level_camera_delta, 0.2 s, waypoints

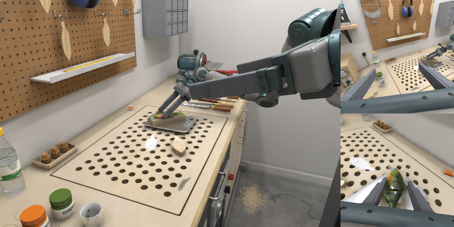R -38 465 1104, -71 67 -23, -32 0 95, 62. L 90 112 410, -65 34 68, 70 -7 71, 128. Camera 526, 0 39 92, 100 1 0

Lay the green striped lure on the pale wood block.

R501501499500500500536 L500500500500500500500
